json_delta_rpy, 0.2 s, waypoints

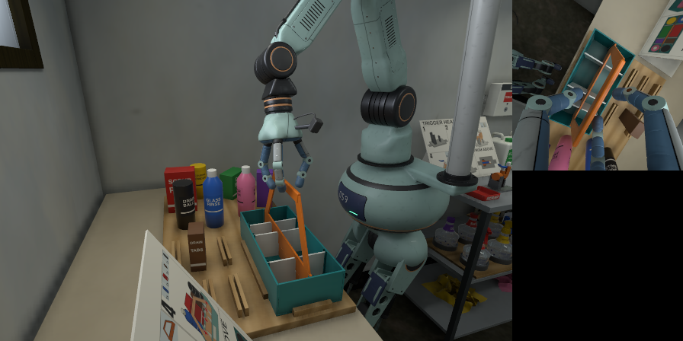R 395 194 223, -1 27 -96, 100 -1 -1, 51, tips 0 -33 147, 29 17 146, -29 17 147. Base. Camera 616 726 455, -27 -90 -33, -96 29 0

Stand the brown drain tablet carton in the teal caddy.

{"arm": {"position": {"x": 2.0, "y": -0.1, "z": 21.0}, "rotation": {"roll": -0.5, "pitch": 0.0, "yaw": 0.5}, "grip": 0.35, "thumb": {"thumb_x": 0.0, "thumb_y": 0.1, "thumb_z": 0.0}, "index": {"index_x": 0.0, "index_y": -0.2, "index_z": 0.1}, "middle": {"middle_x": 0.1, "middle_y": -0.1, "middle_z": 0.1}}, "base": {"forward": 0.2, "left": 0.1, "turn_left": 0.0}}
